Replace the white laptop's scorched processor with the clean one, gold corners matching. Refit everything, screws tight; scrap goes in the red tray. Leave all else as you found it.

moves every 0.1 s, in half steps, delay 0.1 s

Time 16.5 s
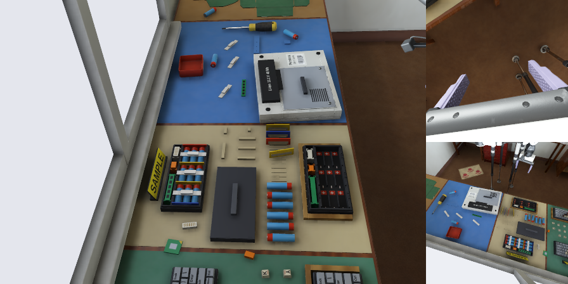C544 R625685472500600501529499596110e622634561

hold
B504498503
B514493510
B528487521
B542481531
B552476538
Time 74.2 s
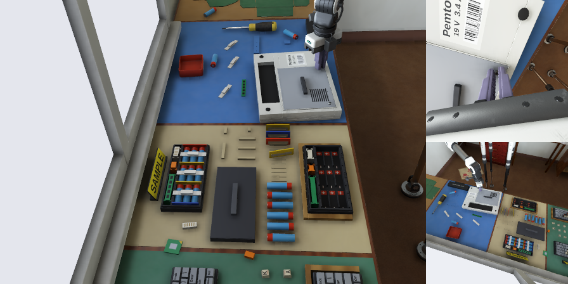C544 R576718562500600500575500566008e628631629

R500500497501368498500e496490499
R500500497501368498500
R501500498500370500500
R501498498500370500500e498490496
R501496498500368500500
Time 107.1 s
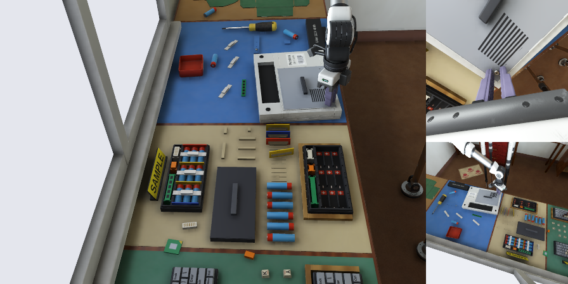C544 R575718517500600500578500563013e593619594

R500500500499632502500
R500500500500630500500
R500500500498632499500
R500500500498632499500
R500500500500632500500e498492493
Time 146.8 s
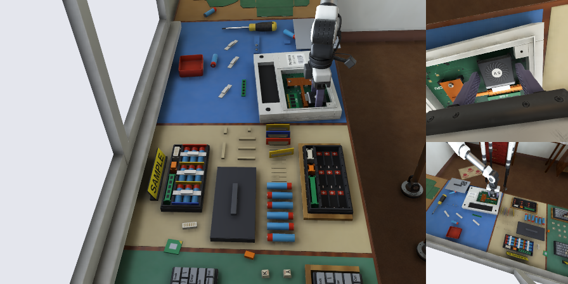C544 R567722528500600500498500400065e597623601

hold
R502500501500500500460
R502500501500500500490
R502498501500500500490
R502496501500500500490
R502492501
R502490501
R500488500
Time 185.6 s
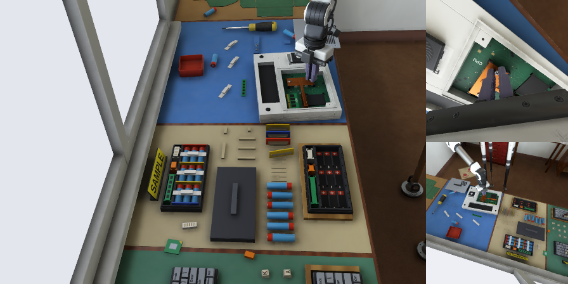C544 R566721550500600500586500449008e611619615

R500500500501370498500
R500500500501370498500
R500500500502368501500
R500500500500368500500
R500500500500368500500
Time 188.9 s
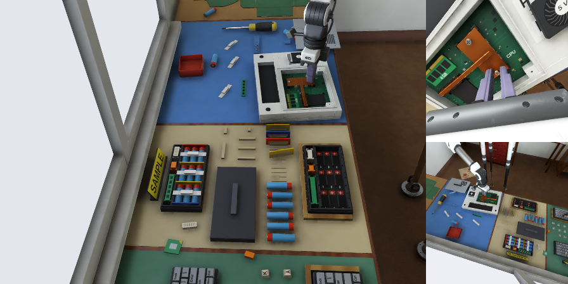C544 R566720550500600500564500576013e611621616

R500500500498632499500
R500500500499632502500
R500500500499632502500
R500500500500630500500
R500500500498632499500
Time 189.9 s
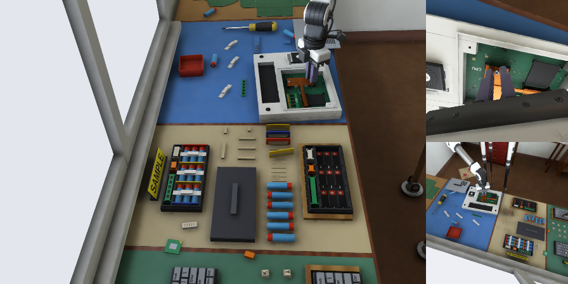C544 R566721550500600500519500402013e610618614

R500500500500632500500
R500500500500632500500
R500500500498632499500
R500500500499632502500
R500500500500630500500
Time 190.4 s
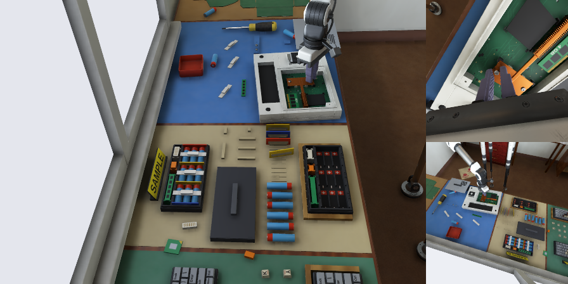C544 R566721550500600500419500441013e610617614

R500500500500630500500
R500500500498632499500
R500500500498604499500
R500500500500556500500
hold
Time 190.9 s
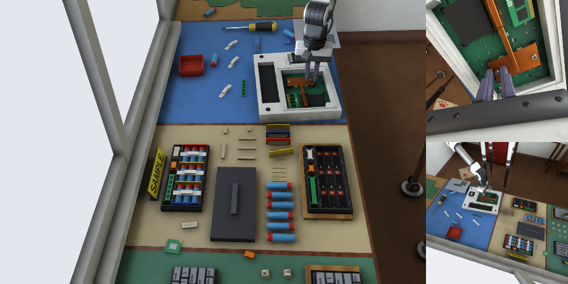C544 R566721550500600500404500528013e610616613

hold
R500500500500500500500
hold
hold
R500500500500500500487
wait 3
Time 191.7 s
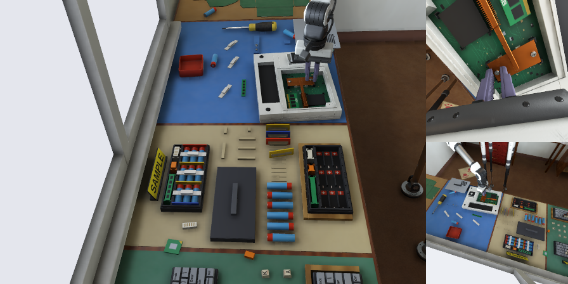C544 R566721550500600500404500529009e610616613

hold
hold
R500500500500492500500
R500500500500450500500
R500500500500404500500
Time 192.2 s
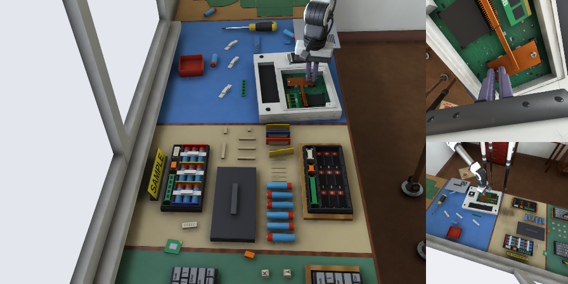C544 R566721550500600500402500518008e610616613

R500500500500376500500
R500500500500370500500
R500500500502368501500
R500500500502368501500
R500500500500368500500
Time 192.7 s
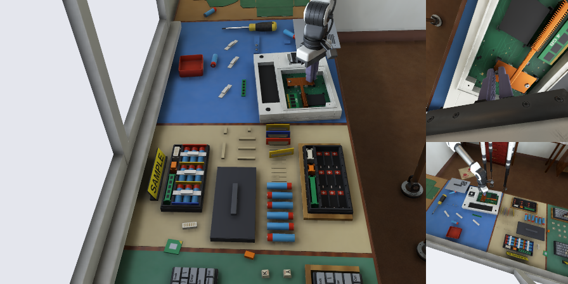C544 R566721550500600500440500420008e610618614

R500500500500368500500
R500500500500368500500
R500500500502370501500
R500500500500370500500
R500500500500368500500
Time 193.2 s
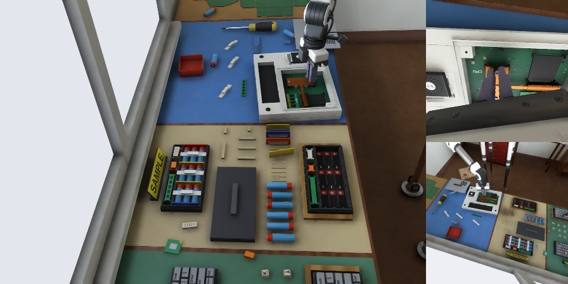C544 R566721550500600500546500411008e610619615

R500500500500368500500
R500500500502368501500
R500500500502370501500
R500500500502370501500
R500500500501368498500
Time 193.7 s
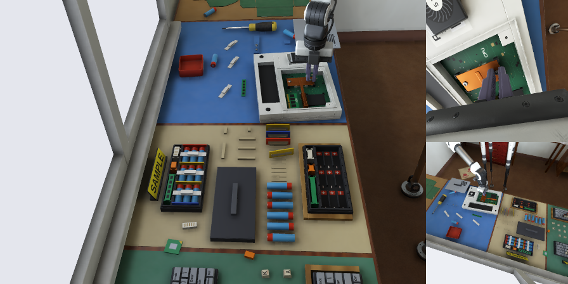C544 R566721550500600500600500503008e611619615

R500500500501368498500
R498500499500368500500
R500500500500370500500
R500500500500368500500
R500500500502368501500
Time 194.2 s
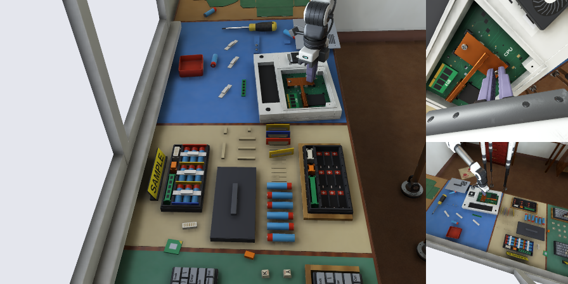C544 R566720550500600500540500591008e611620615

R499500502502368501500e503510505
R500498500502370501500
R500498500501370498500
R500496500501376498500
R500496500500418500500
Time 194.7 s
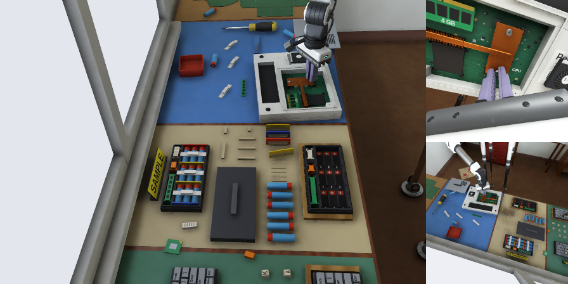C544 R566720550500600500436500577008e611621616

hold
R500500500500494500500
hold
hold
R500488500500502500500
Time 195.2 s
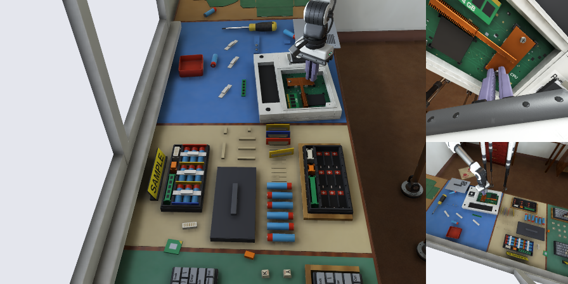C544 R566720550500600500425500566008e611621616

R499476504500508500500
R489470522500526500500
R479472540500546500500
R470482556500570500500
R467490559500588500500
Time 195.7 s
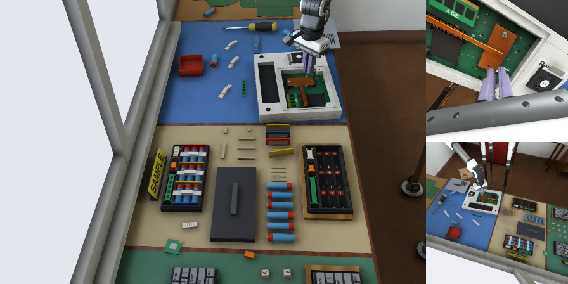C544 R563714556500600500447500585008e615617618

R468498562500600500500
R468500562500600500500
R468502562500600500500
R468502562500600500500
R468500562500602500500
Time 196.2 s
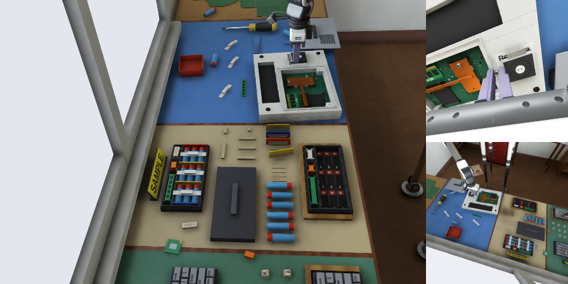C544 R555714572500600500530500595008e619617621

R468500562500602500500
R468500562500600500500e501492498
R468502562500600500500
R466500561502600501500
R466500561500600500500
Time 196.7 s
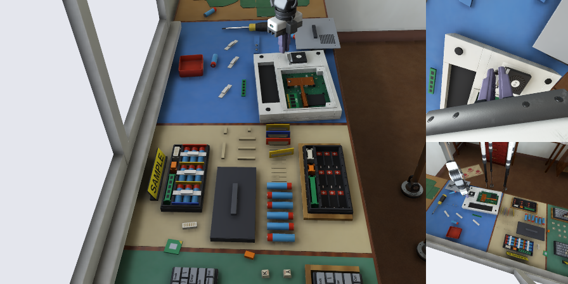C544 R546714587500600500592500538008e619616621

R468500562500600500500
R468502562500602500500
R469502560502602501500
R469500560500600500500
R469500560500600500500
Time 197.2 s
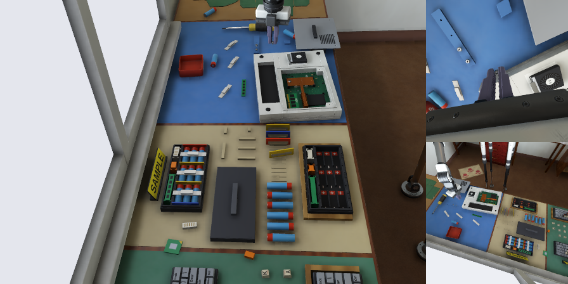C544 R538714603500600500589500454008e617617620

R468502562500600500500e481502486
R466502561503600500500e479506484
R466502561503600500500e476512485
R469510560500594500500
R471520555500582500500e481542494
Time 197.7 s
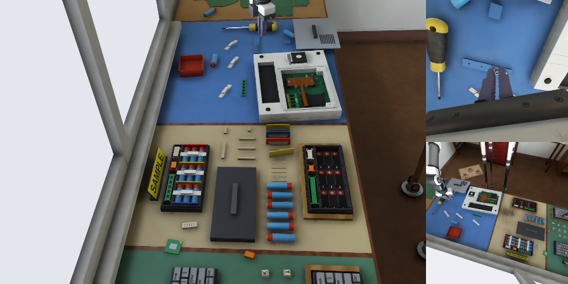C544 R530714618500600500523500403008e612620616

R480536541500562500500e487550499
R489546522500542500500
R495540512502520501500
R497526503
R500510500
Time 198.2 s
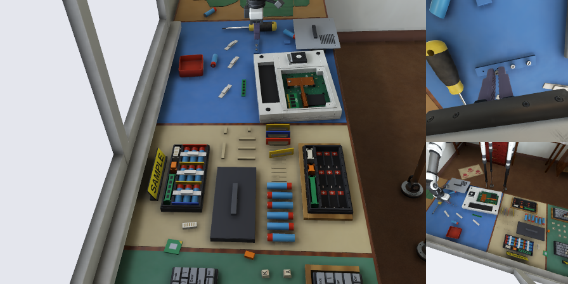C544 R527723624500600500491500400008e609629616

R501504498500500500500
R500500500
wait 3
R498502499
R496504499
R497506497
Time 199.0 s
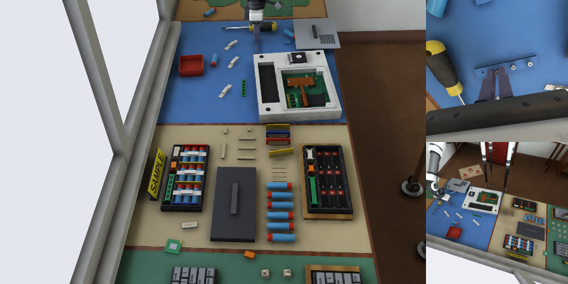C544 R527723624500600500491500400008e609630615

R501508498
R503508500
R502506501
R500506500
R500506500
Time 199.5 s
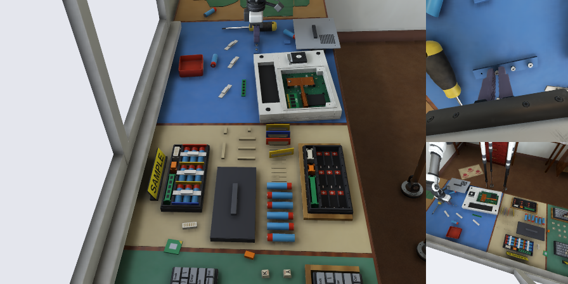C544 R527725624500600500491500400008e608631615

hold
hold
hold
R500502500500500500510
R500502500500500500505
hold
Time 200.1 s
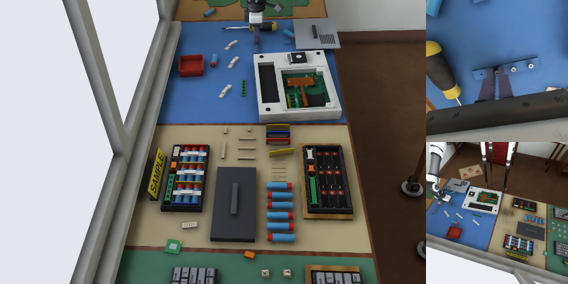C544 R527725624500600500491500400015e608631615

hold
hold
hold
R500494500
R500472497500508500500
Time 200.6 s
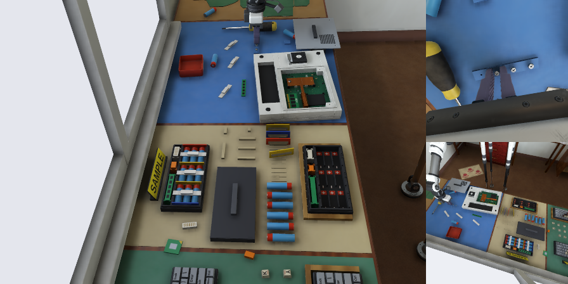C544 R527726624500600500491500400013e608631615

R502448489500518500500
R510438461500538500500
R522448429500558500500e520442504
R530468404500572500500e519450503
R535486393500576500500e516466503
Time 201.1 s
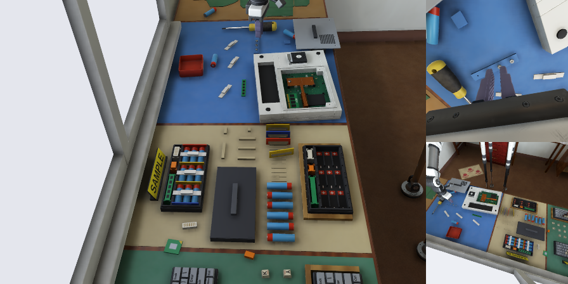C544 R530714611499600500456500410013e612619616

R534496387498578499500e506482500
R534500387498580499500e501486496
R534500387500580500500e494490492
R534500387500578500500e489490488
R534498387500578500500e486492485
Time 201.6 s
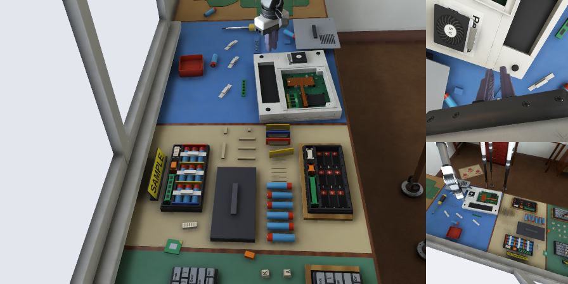C544 R539714583500600500410500457013e612615615

R534500387498580499500e482494481
R534500387498580499500e474488472
R535502390498578499500e469480463
R530508401500568500500
R525518419500558500500
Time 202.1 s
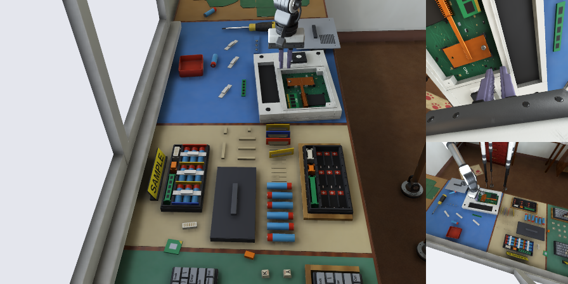C544 R547714556500600500402500521013e605611607

R514524454500536500500
R507526482
R501518498
hold
hold
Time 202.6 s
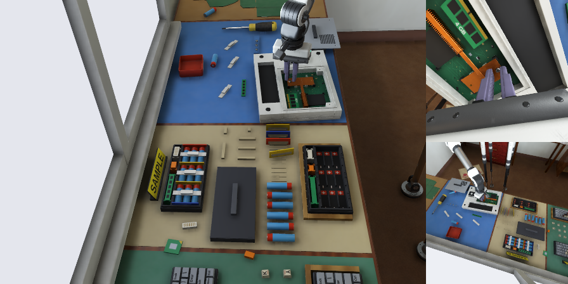C544 R549719550500600500407500536013e602612603

hold
R499506502500510500500
R496510502500520500500
R497514500500518500500
R500512500
R500508500
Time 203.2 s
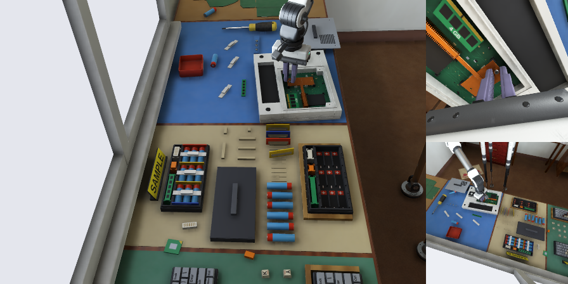C544 R549721550500600500411500545013e601613603

R500504500
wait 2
R500500500500500500487
R500498500500492500500
R500498500500450500500
R500498500500402500500
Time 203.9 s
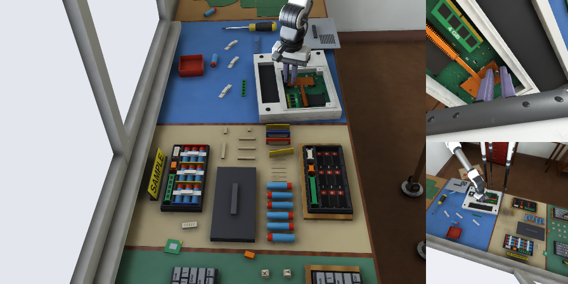C544 R549721550500600500406500534009e601614603

R499500502500376500500
R499500502500370500500
R499500502500368500500
R499500502499368502500
R499500502499368502500
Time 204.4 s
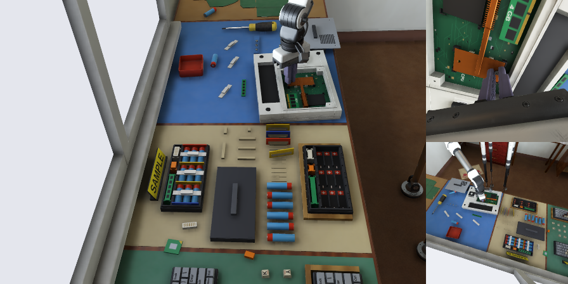C544 R549721550501600500427500432008e602618606

R499500502500370500500
R499500502502370501500
R499500502502370501500
R499500502500368503500
R499500502500368500500
